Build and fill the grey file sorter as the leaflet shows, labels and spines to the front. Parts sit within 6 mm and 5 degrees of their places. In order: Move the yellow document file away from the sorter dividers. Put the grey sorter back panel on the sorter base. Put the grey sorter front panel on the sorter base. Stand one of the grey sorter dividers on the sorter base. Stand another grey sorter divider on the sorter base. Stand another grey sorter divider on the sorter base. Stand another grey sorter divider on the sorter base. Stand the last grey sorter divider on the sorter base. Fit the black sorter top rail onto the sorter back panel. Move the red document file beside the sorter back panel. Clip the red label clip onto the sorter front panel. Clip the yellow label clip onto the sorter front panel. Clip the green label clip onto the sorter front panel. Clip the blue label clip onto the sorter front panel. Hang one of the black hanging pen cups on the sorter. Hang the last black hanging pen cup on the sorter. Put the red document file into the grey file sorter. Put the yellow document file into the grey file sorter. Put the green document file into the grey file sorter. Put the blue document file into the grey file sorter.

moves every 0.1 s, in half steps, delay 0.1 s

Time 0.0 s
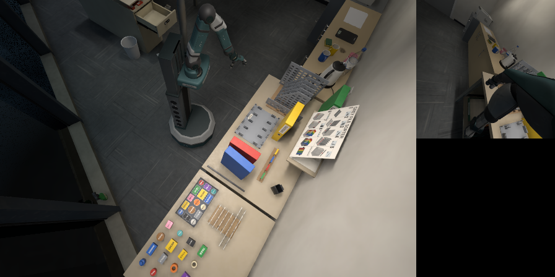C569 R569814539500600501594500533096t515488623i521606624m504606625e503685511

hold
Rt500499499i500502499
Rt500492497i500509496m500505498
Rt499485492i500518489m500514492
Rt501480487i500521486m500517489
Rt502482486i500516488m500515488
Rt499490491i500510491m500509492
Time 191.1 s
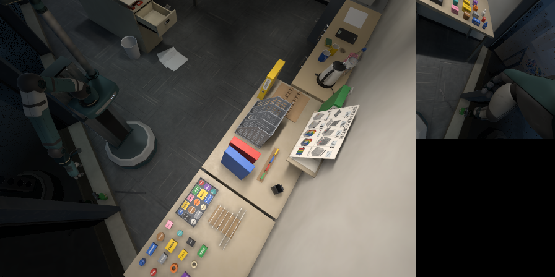C569 R300809316485596524519527406036t515522624i521572626m504572625e300686389

B478500495
B486500497
hold
hold
hold
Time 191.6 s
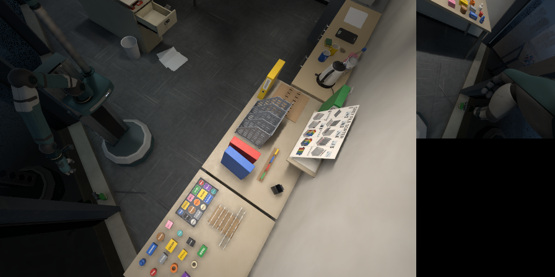C569 R289809321485596525517527405036t515522624i521572626m504572625e291686394

hold
hold
hold
hold
hold
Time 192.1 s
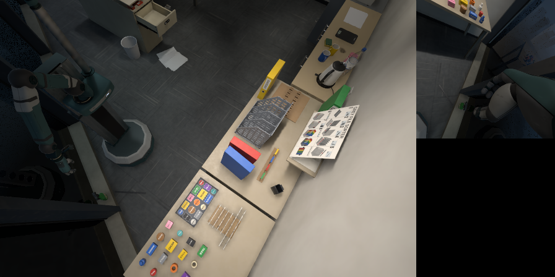C569 R289809321485596525517527405036t515522624i521572626m504572625e291686394

R500502500
R500510500e500510500
R500518500e500518502
R500524500e500526502
R500530500e500532502
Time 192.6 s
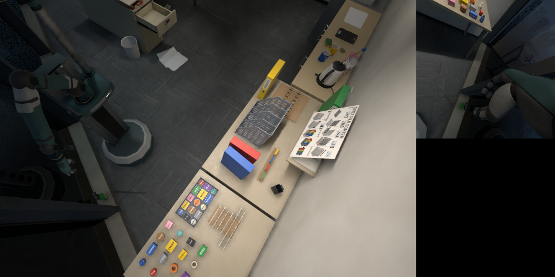C569 R289812321485596525517527405036t515522624i521572626m504572625e291688394

R500540500e500540500
R502548500e500544498
R502552500e501546494
R500550500e499544496
R500546500e500544498
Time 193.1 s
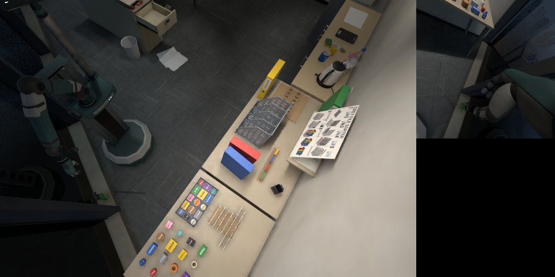C569 R289823321485596525517527405036t515522624i521572626m504572625e291699393

R500542500e500542500
R500542500e500542500
R500542500e500542500
R500540500e500542502
R498542500e500542502
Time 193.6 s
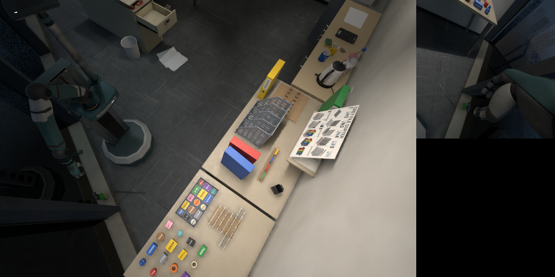C569 R289835321485596525517527405036t515522624i521572626m504572625e291710393

R498544500e500544500
R500542500e500542500
R500540500e500540502
R500542502e500542500
R500542500e500542500
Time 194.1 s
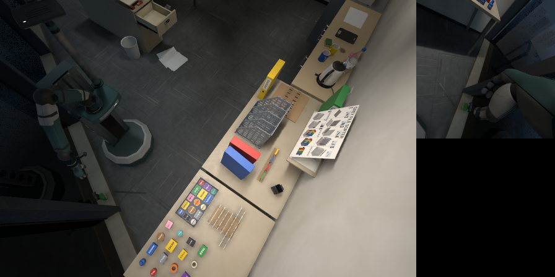C569 R289846321485596525517527405036t515522624i521572626m504572625e291722393

R500540500e500542500
R500542500e500542500
R500542500e500542500
R500544500e500542500
R500540500e500542500
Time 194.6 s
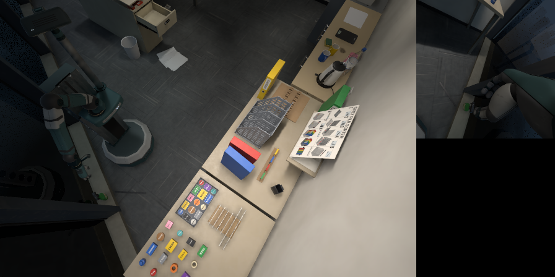C569 R289857321485596525517527405036t515522624i521572626m504572625e291733393

R500542500e500542500
R500542500e500542500
R500544500e500542500
R500540500e500542500
R500540500e500540502
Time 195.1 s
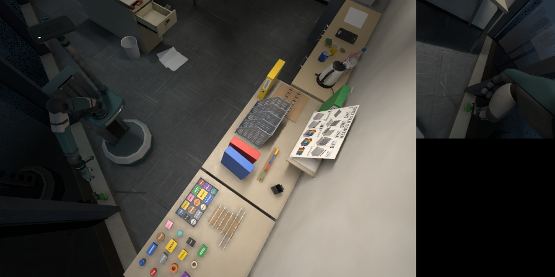C569 R289868321485596525517527405036t515522624i521572626m504572625e291744393

R500540500e500542502
R500544500e500544500
R500544500e500544500
R500542500e500542500
R500540500e500540500
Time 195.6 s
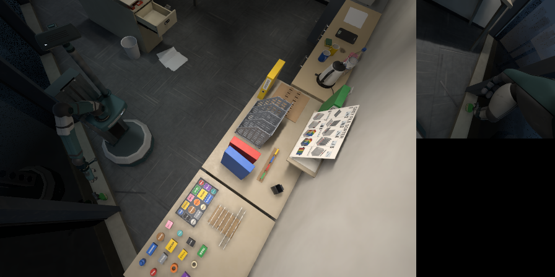C569 R289880321485596525517527405036t515522624i521572626m504572625e291756393

R500536500e500538502
R500532500e501536506
R500524500e501530508
R500514500e501518506
hold
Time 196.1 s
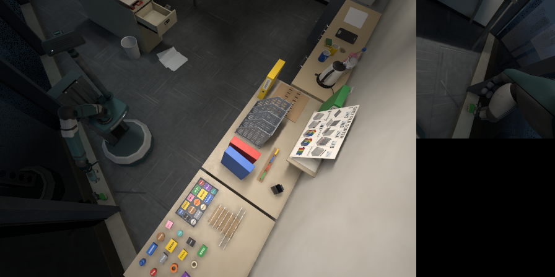C569 R289889321485596525517527405036t515522624i521572626m504572625e291766394

R500502500
hold
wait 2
R500502500
R500508500e500506500
R500514500e500514500
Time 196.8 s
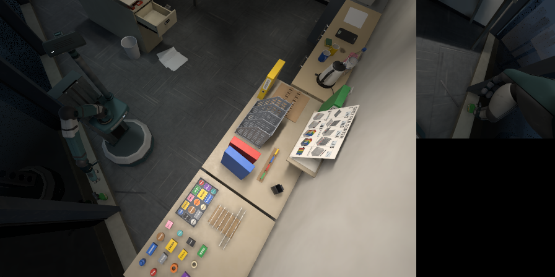C569 R289890321485596525517527405036t515522624i521572626m504572625e291766394

R500522500e500524502
R500530500e500530502
R500538500e500538500
R500544500e500542498
R500550500e501546496
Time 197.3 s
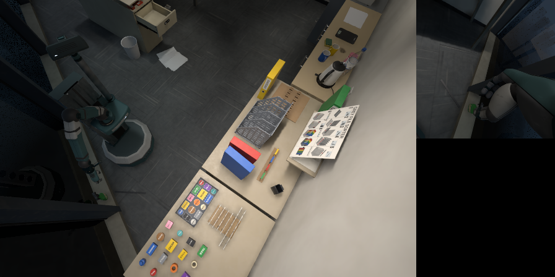C569 R289898321485596525517527405036t515522624i521572626m504572625e291773394

R500554500e499548494
R500550500e501546496
R500544500e500542500
R500542500e500542500
R500542500e500542500
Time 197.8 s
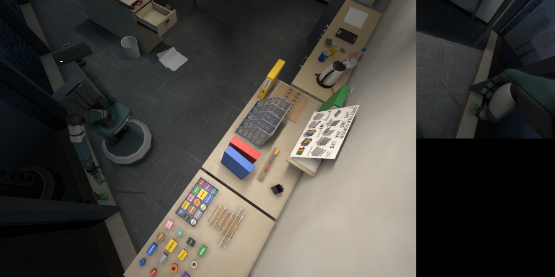C569 R289911321485596525517527405036t515522624i521572626m504572625e291785393

R500540500e500540502
R500540500e500540500
R500540500e500540500
R500540500e500540500
R500540500e500540502
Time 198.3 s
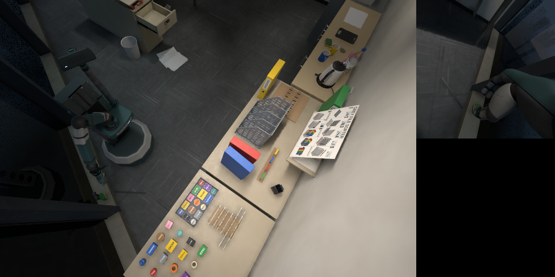C569 R289922321485596525517527405036t515522624i521572626m504572625e291796393

R500542500e500542500
R500542500e500542500
R500540500e500540502
R500542500e500542500
R500542502e500542500
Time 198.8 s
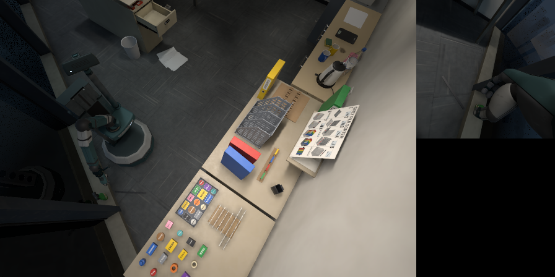C569 R289933321485596525517527405036t515522624i521572626m504572625e291807393

R500542500e500542500
R500542500e500542500
R500544500e500544498
R500540500e500542500
R500540500e500540500
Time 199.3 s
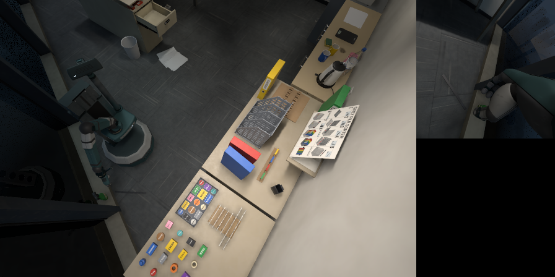C569 R289943321485596525517527405036t515522624i521572626m504572625e291819393

R500538500e500540502
R500542500e500542500
R500540500e500542500
R500542500e500540500
R500540500e500540500
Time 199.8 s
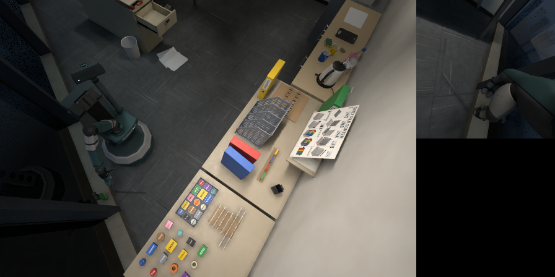C569 R289954321485596525517527405036t515522624i521572626m504572625e291830393

R500542500e500540500
R500540500e500542500
R500540500e500542502
R500536500e501540504
R500530500e501536508
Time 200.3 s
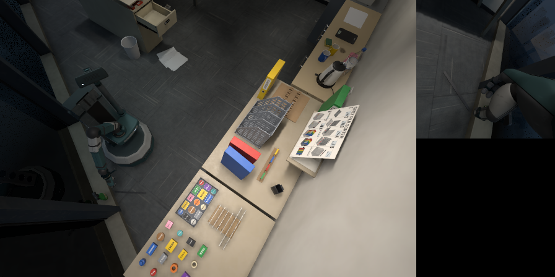C569 R289966321485596525517527405036t515522624i521572626m504572625e291841393

R500522500e501528506
R500514500e500516502
hold
hold
hold
hold
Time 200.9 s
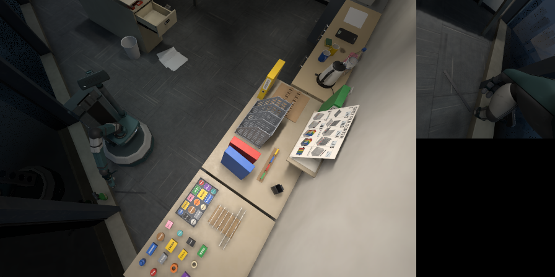C569 R289970321485596525517527405036t515522624i521572626m504572625e291847394

R501526496498502500500
R503554492496504499500
R504578489494506497500
R505590485492506497500
R505600483491508496500
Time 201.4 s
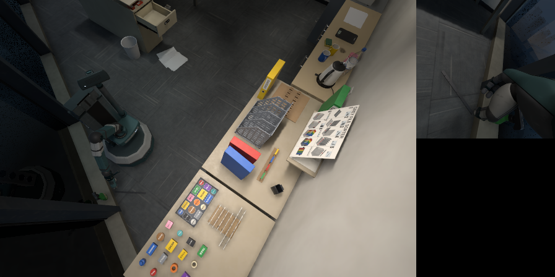C569 R290982319488597523514524404036t515521624i521572626m504572625e290851387

R507600483491508496500
R507600483491508496500
R505600483491506496500
R506600481489506496500
R506600481489508496500
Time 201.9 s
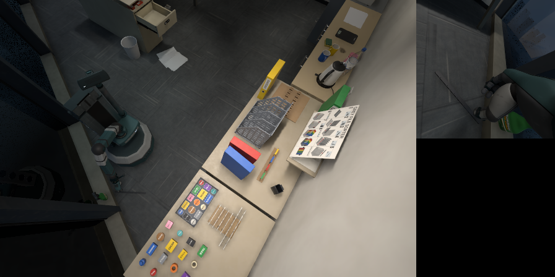C569 R291999314492598516508517402036t515521624i521572626m504572625e290869370

R505600483489508496500
R505600485489508496500
R505600483489508494500
R506600481489508494500
R506600481489508494500
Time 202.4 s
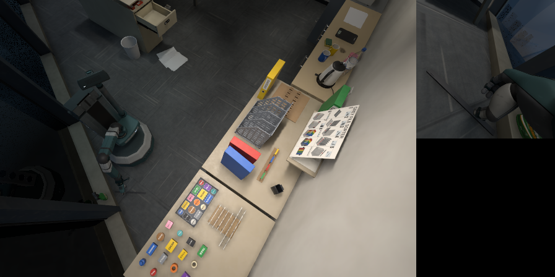C569 R293999309497600508502508400036t515521624i521572626m504572625e291893357

R505594483489508494500
R504574487491506496500
R501550492492504497500
R501526496
hold
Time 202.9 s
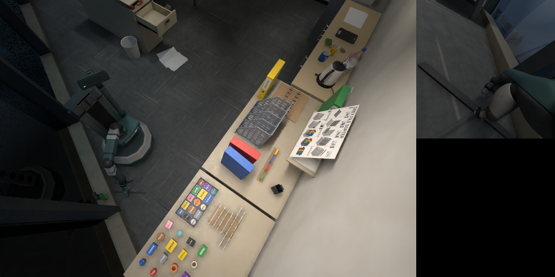C569 R294999305502600501496501400036t515521624i521572626m504572625e291916353

hold
hold
R494516501
R488534500500500502500
R490536500
R494528501
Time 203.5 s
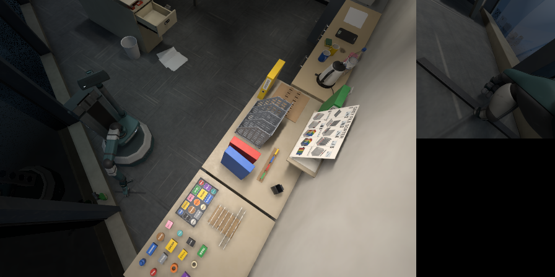C569 R294999305501600500496500400036t515521624i521572626m504572625e290920353

R498524502
R498520500
R500512500
hold
hold
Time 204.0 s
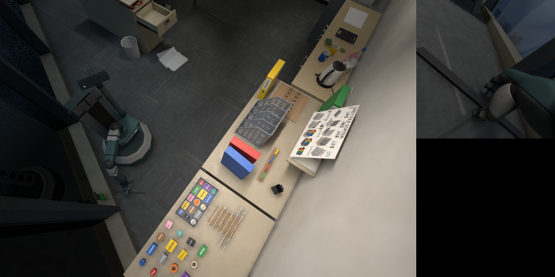C569 R292999305501600500496500400036t515521624i521572626m504572625e290926353

hold
R500504502
R502508502
hold
hold
R500502500
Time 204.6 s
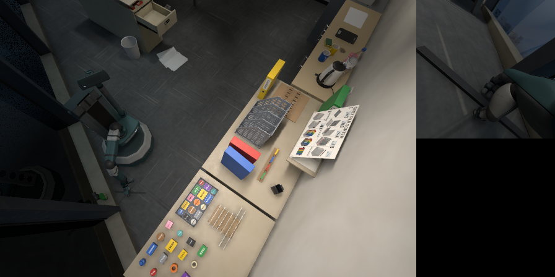C569 R293999305501600500496500400036t515521624i521572625m504572625e290927353

hold
Rt500506500i500495500m500495500
hold
Ri500494500m500495500
Rt500506500i500494500m500495500
Ri500494500m500495500
Rt500507500i500494500m500495500
